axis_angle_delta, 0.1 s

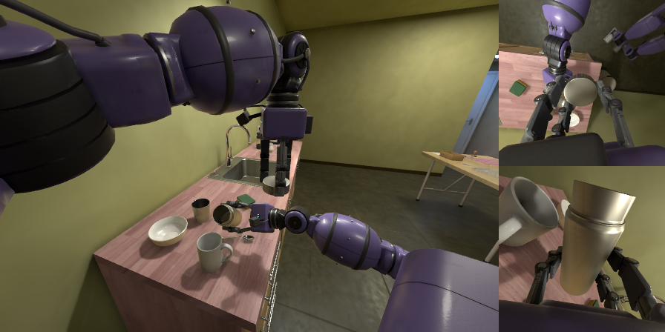R 619 -296 1028, 83 50 -25, 49 -44 75, 66. L 414 -318 1249, 0 0 -100, -80 59 0, 57. Camera 168 -55 1422, 75 -55 -36, -59 -80 0

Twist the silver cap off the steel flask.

right position: 1.7 0.3 -0.6; rotation: -0.73 -0.68 -0.06 8.2; gripper: 5.7
left position: 0.0 0.0 0.0; gripper: 4.8
